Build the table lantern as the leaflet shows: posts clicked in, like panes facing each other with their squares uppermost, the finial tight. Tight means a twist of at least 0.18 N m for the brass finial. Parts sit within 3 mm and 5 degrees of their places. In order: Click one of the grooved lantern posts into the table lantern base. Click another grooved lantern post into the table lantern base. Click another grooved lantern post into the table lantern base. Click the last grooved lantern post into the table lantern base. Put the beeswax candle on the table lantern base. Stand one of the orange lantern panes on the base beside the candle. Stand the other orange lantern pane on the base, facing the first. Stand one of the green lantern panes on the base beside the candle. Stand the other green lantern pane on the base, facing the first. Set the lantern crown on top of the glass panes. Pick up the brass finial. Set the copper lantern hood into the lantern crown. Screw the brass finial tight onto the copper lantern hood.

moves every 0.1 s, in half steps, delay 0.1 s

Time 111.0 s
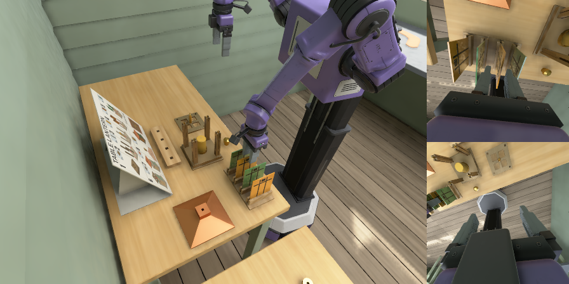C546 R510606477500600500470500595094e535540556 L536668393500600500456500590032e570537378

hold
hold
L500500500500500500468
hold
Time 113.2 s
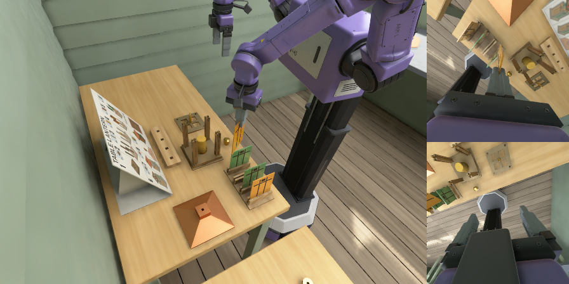C546 R510606477500600500470500595094e535540556 L524631400500600500411500545002e587522386

L423480539500454500500
L423484539501454502500
L424490541499454503500
L424494541499454503500
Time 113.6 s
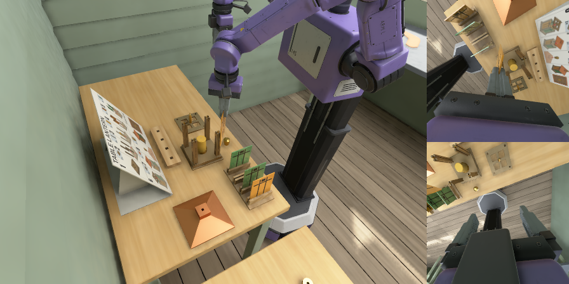C546 R510606477500600500470500595094e535540556 L510627406501600500402501517002e578525395

L423498542501454502500
L422502540501452502500
L423508539500452500500
L425514538498454501500e446556530
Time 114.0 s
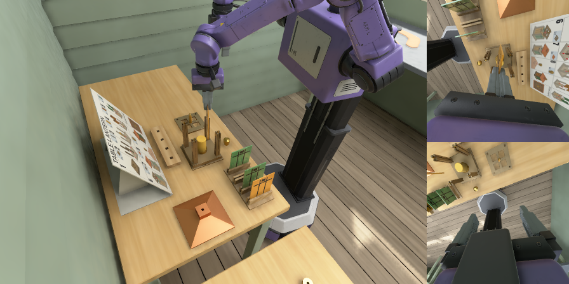C546 R510606477500600500470500595094e535540556 L497626414500600500401500489002e569531403

L429520536501456502500e447560511
L436522533501460502500e451560497
L458516518501472502500e468542495
L481508508
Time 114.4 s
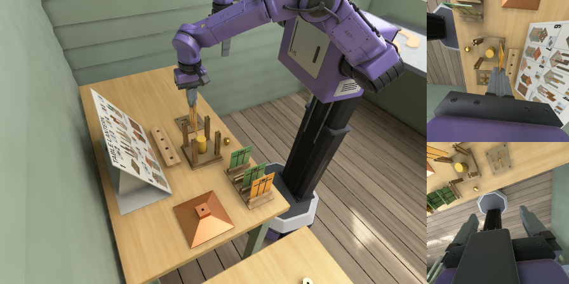C546 R510606477500600500470500595094e535540556 L484629420500600500407500462002e560541407

hold
L502498499
hold
hold
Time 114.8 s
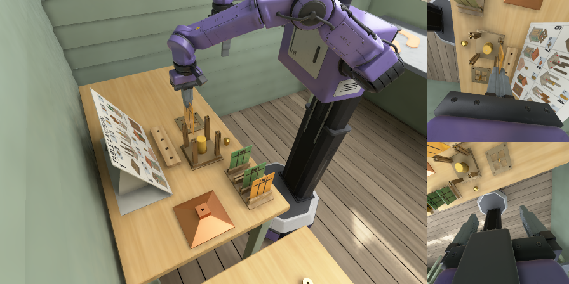C546 R510606477500600500470500595094e535540556 L481630421500600500410500457002e558544406

hold
hold
hold
hold
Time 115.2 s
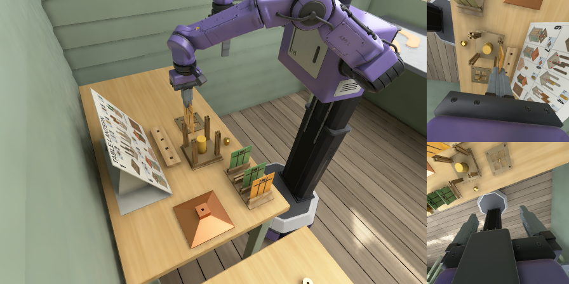C546 R510606477500600500470500595094e535540556 L481630421500600500410500457002e558544406

L502498499
hold
hold
L500518500
L498532501
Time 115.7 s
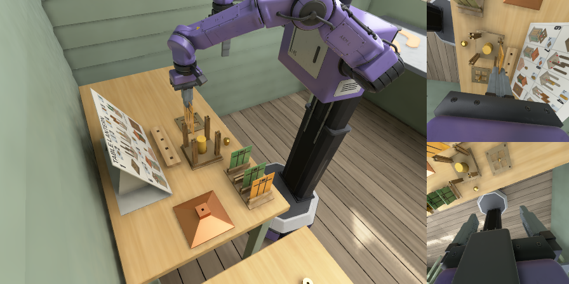C546 R510606477500600500470500595094e535540556 L481630421500600500410500457002e558544406

L499538503
L498526501
L500520500
L500514500
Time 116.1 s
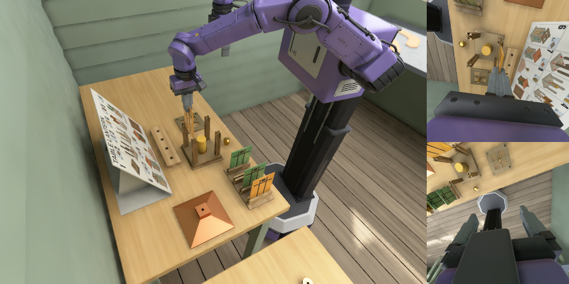C546 R510606477500600500470500595094e535540556 L481636421500600500410500457002e556546406

L501510502
hold
L502502499
hold
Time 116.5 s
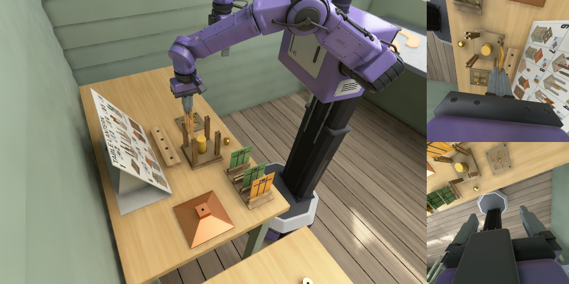C546 R510606477500600500470500595094e535540556 L481638422500600500410500457002e556547406

hold
L502534499e488520491
L500572500e477540487
L502606499
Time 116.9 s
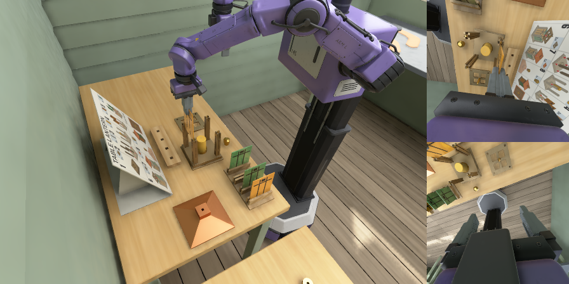C546 R510606477500600500470500595094e535540556 L481640422500600500410500457002e555547406

L499614498
L501606497
L502590499e477558492
L502568499e483548489
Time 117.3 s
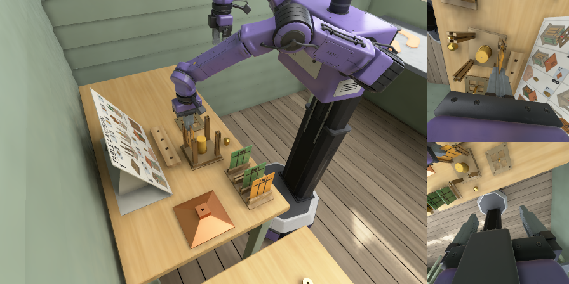C546 R510606477500600500470500595094e535540556 L481660422500600500410500457002e550558405

L502550499
L501528497
hold
hold
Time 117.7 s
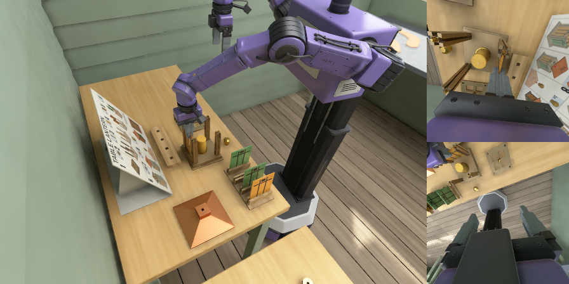C546 R510606477500600500470500595094e535540556 L481668422500600500410500457002e548565404

hold
hold
L501502497500500500522
hold
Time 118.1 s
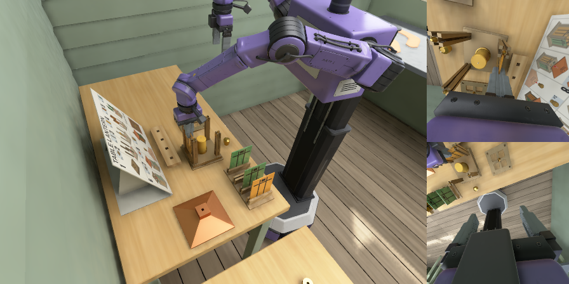C546 R510606477500600500470500595094e535540556 L481668422500600500410500457003e548565404

hold
hold
L501494502500498500500
L505468497500494500500
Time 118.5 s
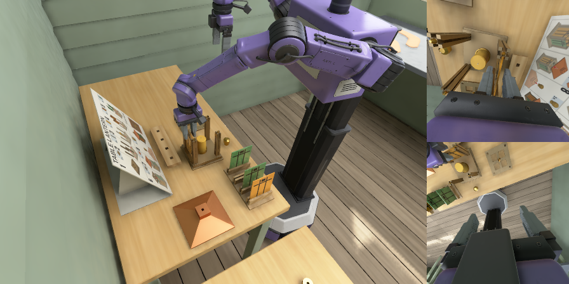C546 R510606477500600500470500595094e535540556 L481668421500600500410500457024e548565404

L511438492500486500500
L525424479500474500500
L542432468500464500508
L559452457500456500500
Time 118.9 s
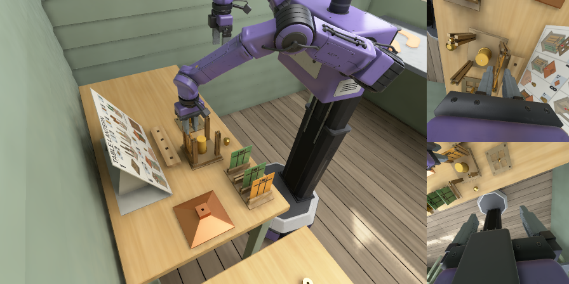C546 R510606477500600500470500595094e535540556 L483658419500600500415499448024e550558403

L564466450500454500500
L569482447501454497500
L570492444501454497500
L572500445501454497500
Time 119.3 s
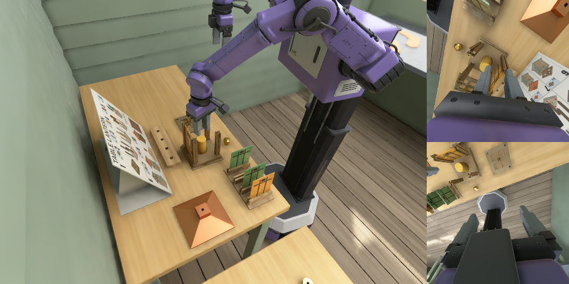C546 R510606477500600500470500595094e535540556 L495653411499600500432499427032e557545400

L571504443499454498500
L572504445499454498500
L570506444500454500500
L570506444500454500500
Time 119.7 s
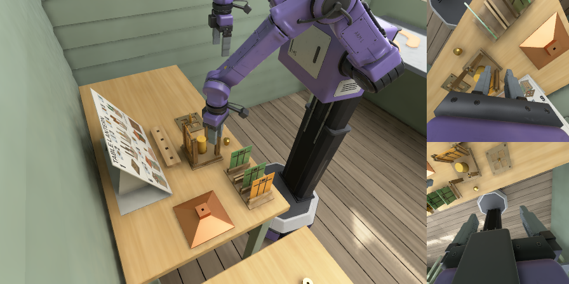C546 R510606477500600500470500595094e535540556 L507653401500600500455500411032e563537398

L571508446500454500500
L571508446499454498500
L571508446499454498500
L571508446499454498500
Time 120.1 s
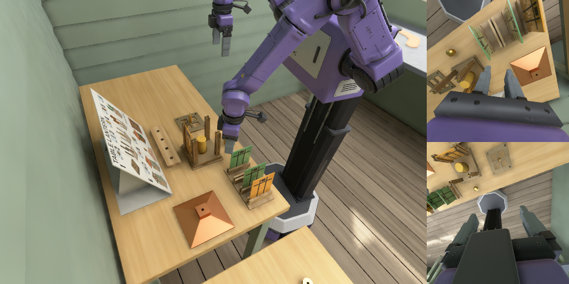C546 R510606477500600500470500595094e535540556 L520655392500600500482500402032e569532396

L571510446500454500500
L570512444500454500500
L570514444500454500500
L570516444499454498500
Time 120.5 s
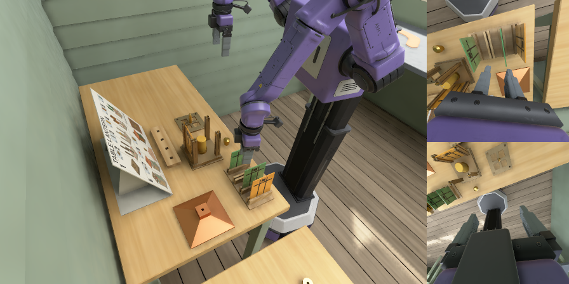C546 R510606477500600500470500595094e535540556 L532656382499600500510500401032e573529393

L569518447499456498500
L564520450500458500500
L556520456500462500500
L538514470500474500500
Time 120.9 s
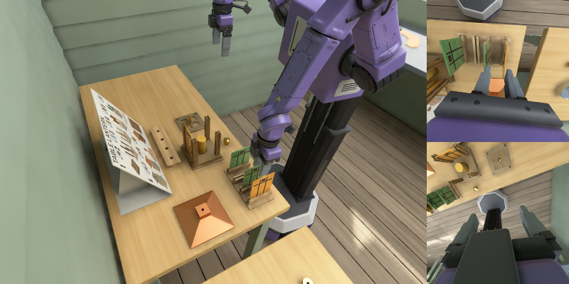C546 R510606477500600500470500595094e535540556 L544660373500600500536500407032e575528389

L519508485
hold
hold
hold
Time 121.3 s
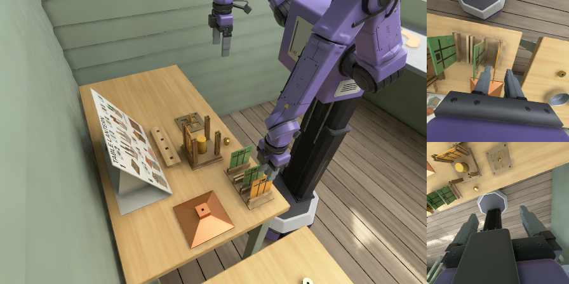C546 R510606477500600500470500595094e535540556 L547661370500600500544500410032e576529386

hold
hold
L498526501
L495550503
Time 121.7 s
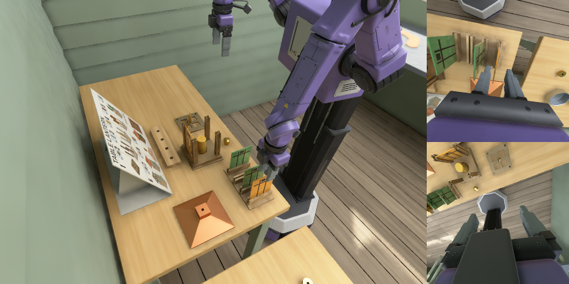C546 R510606477500600500470500595094e535540556 L547661370500600500544500410032e576529386

L495560503
L496548500
L499528498
hold
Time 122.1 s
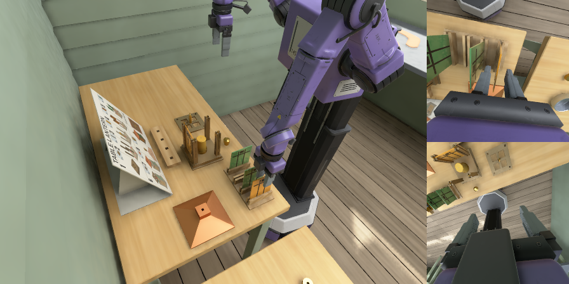C546 R510606477500600500470500595094e535540556 L546670370500600500544500410032e570535383

hold
L501498502500500500468
hold
hold
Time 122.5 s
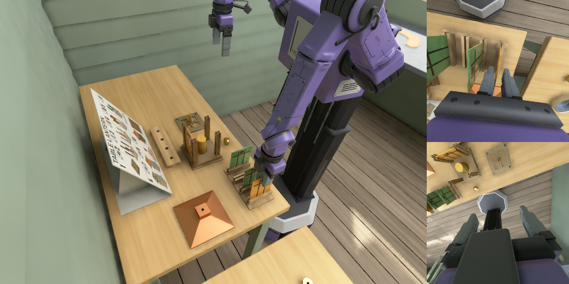C546 R510606477500600500470500595094e535540556 L547671371500600500544500410005e569536382

hold
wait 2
L500460500
L498420501500502500500
L496394505500514500500
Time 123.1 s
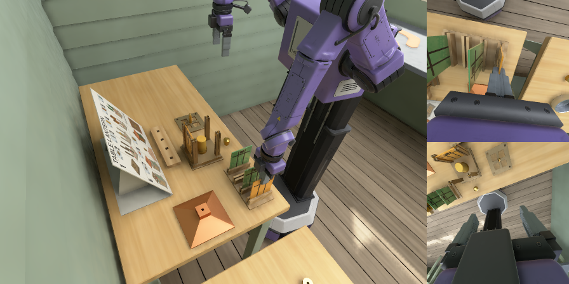C546 R510606477500600500470500595094e535540556 L547670371500600500544500410002e569535383

L497396511500528500500
L494404515500540500500
L490406515500544500500
L485410519501544497500
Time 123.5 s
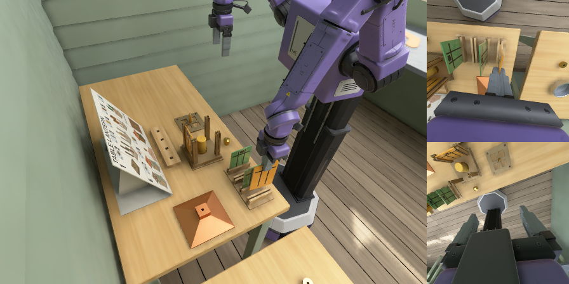C546 R510606477500600500470500595094e535540556 L546652372499600500532500405002e583523389

L480414527501544497500
L474424539500544500500
L465434553500544500500
L457452564500544500500
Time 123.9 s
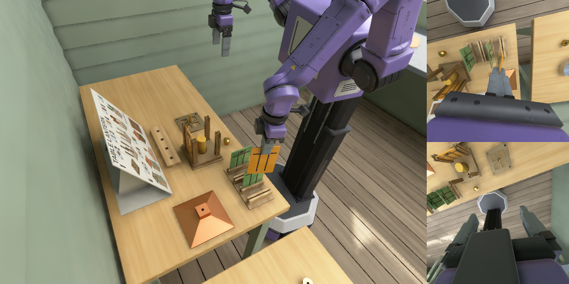C546 R510606476500600500470500595094e535540556 L543637376500600500505500400002e594518393

L451466570500544500500
L449478573500544500500
L447482574502544499500
L448486576502544499500
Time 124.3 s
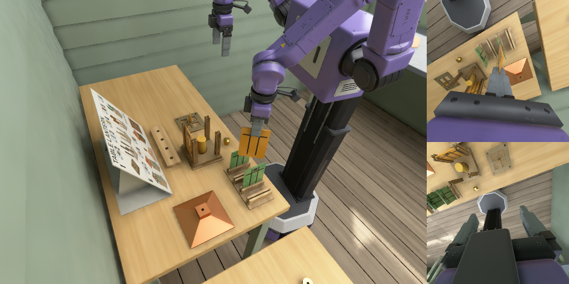C546 R510606477500600500470500595094e535540556 L535630388500600499478499402002e595517396

L448486576503544501500
L449488578501544502500
L446488577501544502500
L446490577500544500500
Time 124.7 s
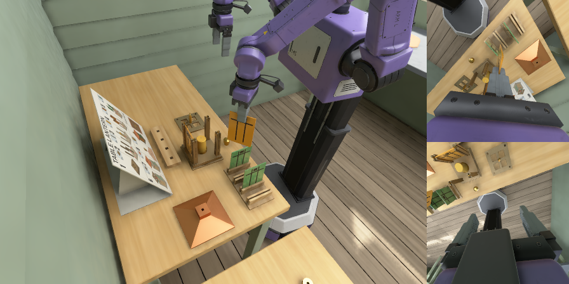C546 R510606477500600500470500595094e535540556 L525627401500600500453500412002e589519397

L446492577500544500500
L448496576500544500500
L448500576501544502500
L448508576501544502500
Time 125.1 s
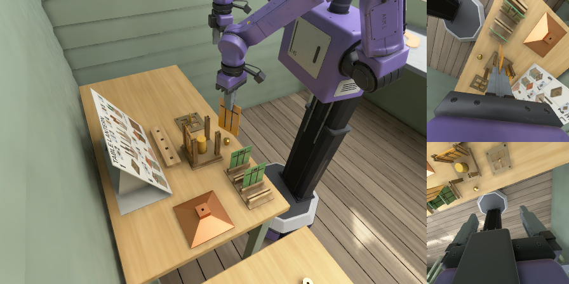C546 R510606477500600500470500595094e535540556 L516626415501600499431500428002e582522400

L450514575501542502500
L455522568500540500500
L461522558503534501500
L474518537503522501500
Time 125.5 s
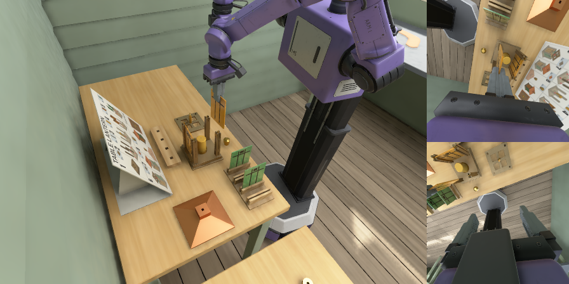C546 R510606477500600500470500595094e535540556 L507628428500600499415500448002e573528404

L488508516501510502500
hold
hold
L502498499500500500500
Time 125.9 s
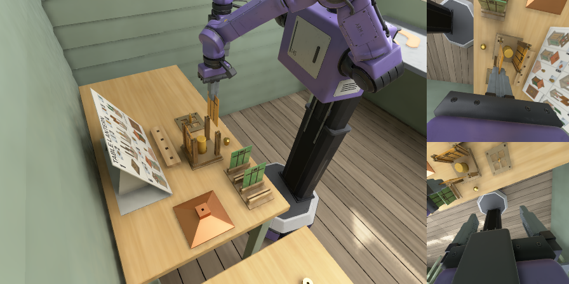C546 R510606477500600500470500595094e535540556 L503630432500600500410500457002e569531405

hold
L500500500
hold
hold
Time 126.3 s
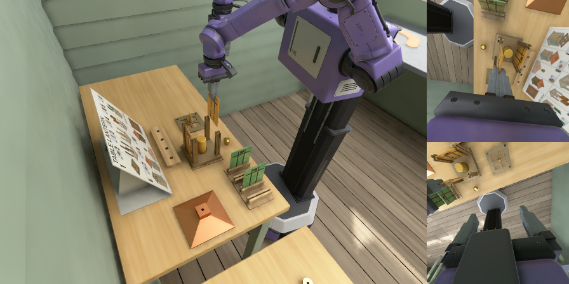C546 R510606477500600500470500595094e535540556 L503630432500600500410500457002e569531405

hold
L502516499
L502532499
L502536499
L499526498
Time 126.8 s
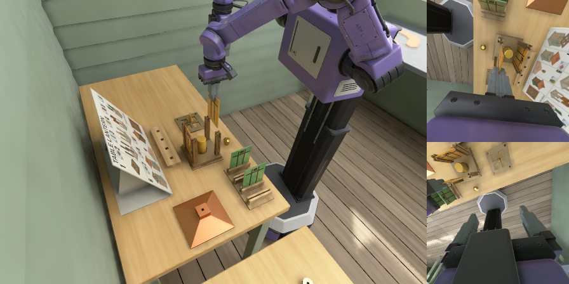C546 R510606477500600500470500595094e535540556 L504633432500600500410500457002e568532405

L499518498
L500516500
hold
L500504500
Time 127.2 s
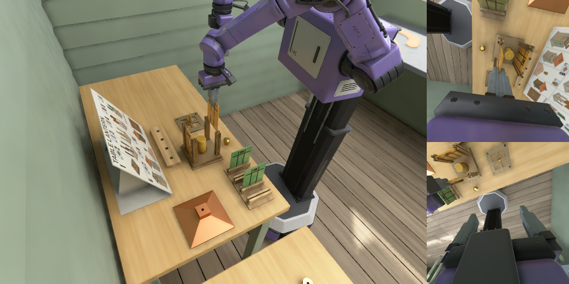C546 R510606477500600500470500595094e535540556 L503637432500600500410500457002e566533405

hold
hold
L502536499
L502572499
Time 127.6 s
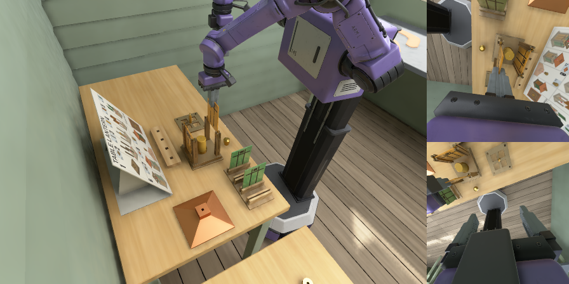C546 R510606477500600500470500595094e535540556 L503638432500600500410500457002e566534406

L502606499
L500612500
L500606500e456560503
L500590500e462556500
